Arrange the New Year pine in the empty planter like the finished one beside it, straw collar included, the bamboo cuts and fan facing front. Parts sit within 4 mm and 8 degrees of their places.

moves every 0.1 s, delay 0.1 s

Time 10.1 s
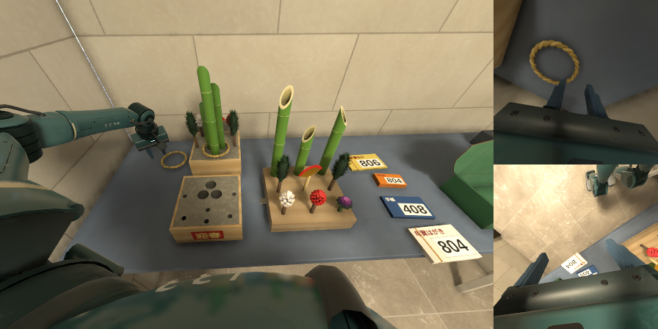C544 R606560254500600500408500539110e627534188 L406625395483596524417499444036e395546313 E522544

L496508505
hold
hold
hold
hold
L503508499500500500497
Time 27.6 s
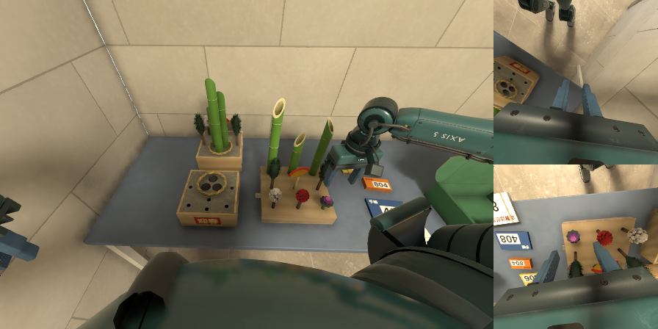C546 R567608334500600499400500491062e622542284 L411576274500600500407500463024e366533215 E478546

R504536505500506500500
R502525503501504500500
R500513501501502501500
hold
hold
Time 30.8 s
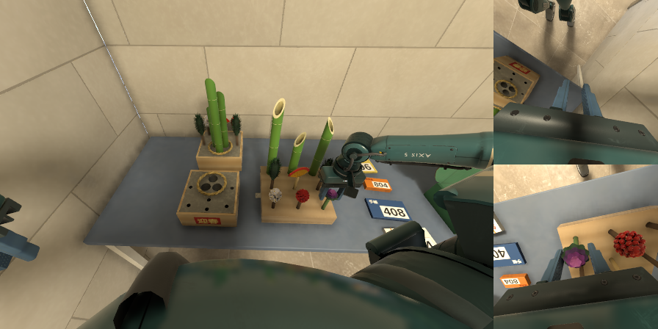C546 R568628336501600499400501500045e619541292 L411576274500600500407500463024e366533215 E478546

R468487470500500500500
R460489474
R455491482
R452492488
R450493494e466495546
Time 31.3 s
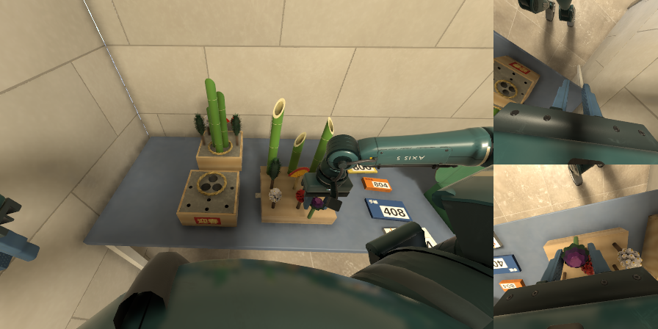C546 R548621324501600500400501500045e616541297 L411576274500600500407500463024e366533215 E478546

R450495498
R450495503
R450496504
R450497505
R450498505
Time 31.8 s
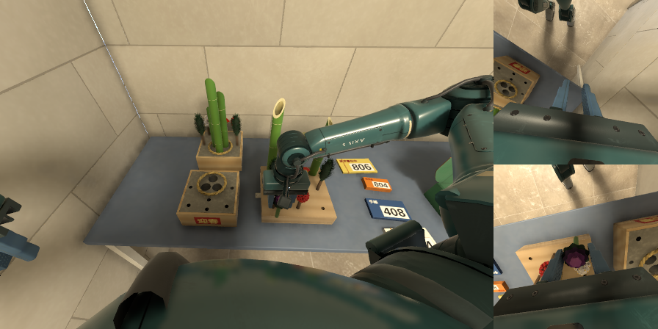C546 R521618324501600500400501500045e594539320 L411576274500600500407500463024e366533215 E478546

R449499506
R449499506e451500519
R449498506e450499515
R450498505
R449498505
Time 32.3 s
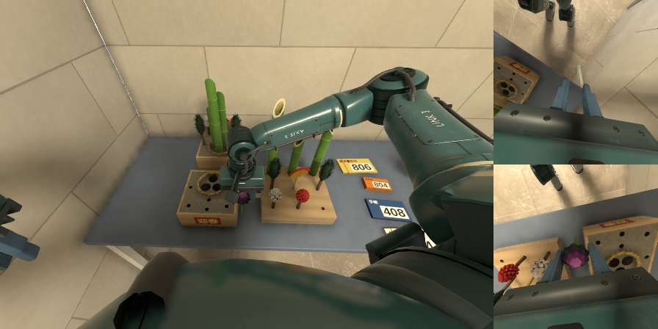C546 R493618327500600499400500501045e567540332 L411576274500600500407500463024e366533215 E478546

R450498506501500501500
R453499505
R459499505
R468500505
R479502504
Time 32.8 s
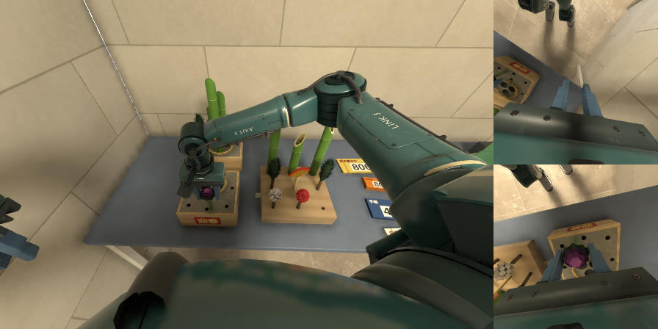C546 R469617330500600500400500501045e543542334 L411576274500600500407500463024e366533215 E478546

R490503502
hold
R500500500
hold
hold
R501503504500500499500
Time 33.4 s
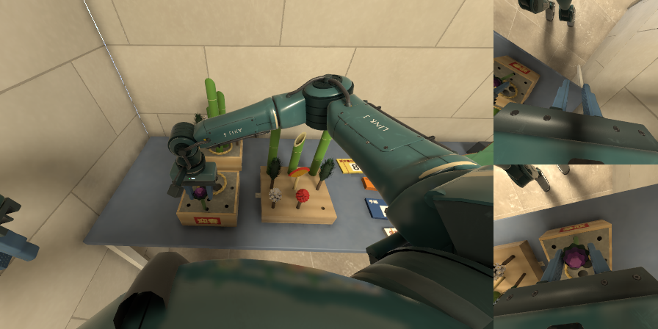C546 R465618330500600500400500501045e538543333 L411576274500600500407500463024e366533215 E478546

R502506506
R501509504
R500511502
R500513500
R500516500
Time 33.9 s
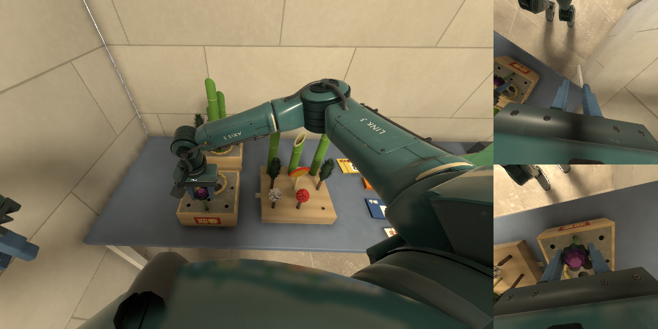C546 R465622332501600500400501501045e537545333 L411576274500600500407500463024e366533215 E478546

R500519500
R500521500
R500517500
R500512500
R500506500
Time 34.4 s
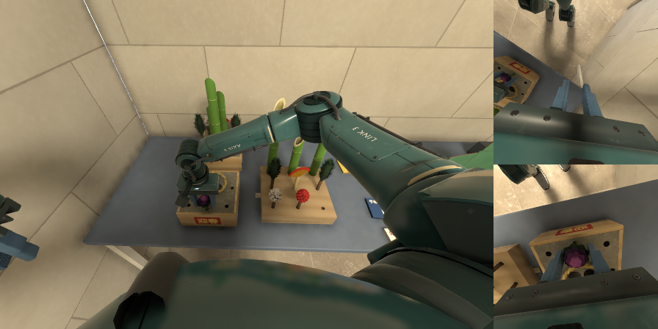C546 R465631332501600500400501501045e536550332 L411576274500600500407500463024e366533215 E478546

hold
hold
R500501500500500499510
hold
hold
hold
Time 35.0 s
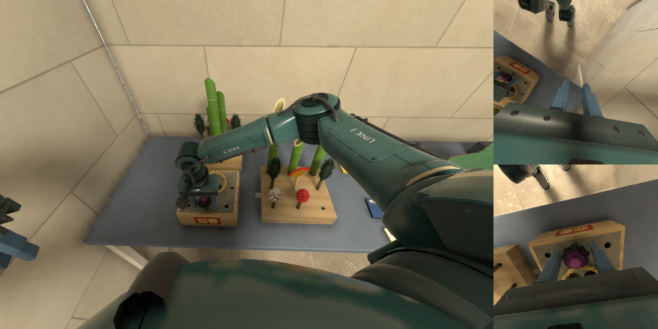C546 R465632332501600500400501501055e535551332 L411576274500600500407500463024e366533215 E478546

R500494500500500500516
R500484501
R502474501
R507468500
R519469502500499500497e523477505
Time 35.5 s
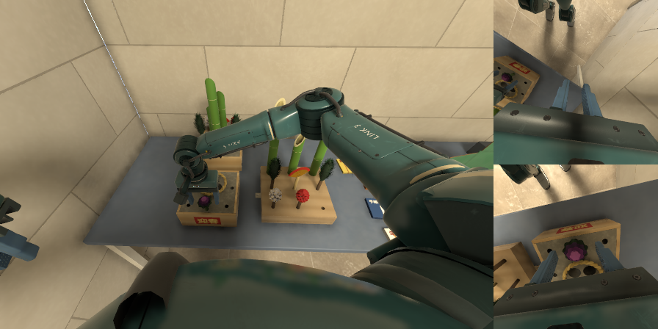C546 R465626332501600500400501501071e536548332 L411576274500600500407500463024e366533215 E478546

R535476505500498500500
R546484507500498500497
R551490507499497500500
R551494506499497500497
R551497506500498500500
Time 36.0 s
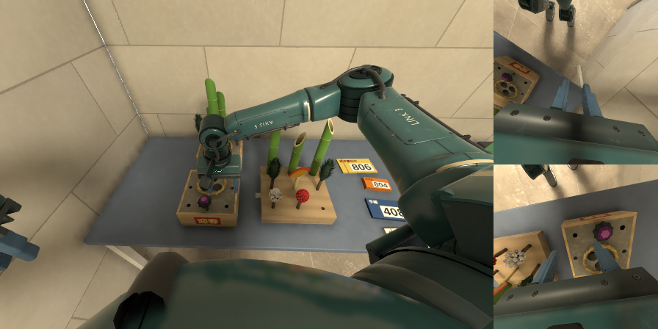C546 R484615335501600500400501497065e556539334 L411576274500600500407500463024e366533215 E478546

R551498507500498500497
R551499507499497500500
R549499506
R546499506500498499500
R538501505e531497483
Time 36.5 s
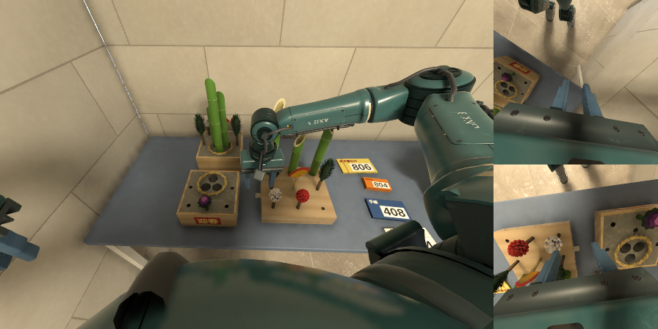C546 R512613338500600500400500493059e583538327 L411576274500600500407500463024e366533215 E478546

R526504504500499500500e520499488
R514504502e510500493
R506503501
hold
R500499500
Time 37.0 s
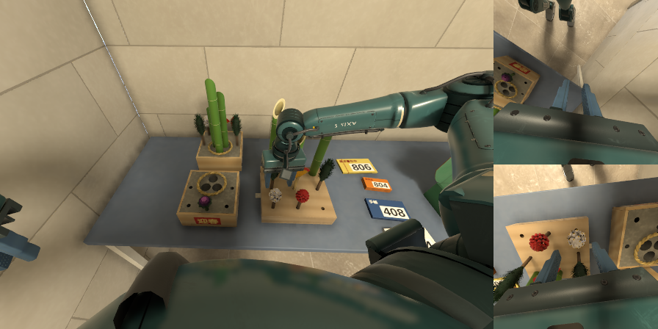C546 R524615340500600500400500491059e594538321 L411577274500600500407500463024e366533215 E478546

hold
R500500500
hold
hold
R499508498
R498517497500500500497
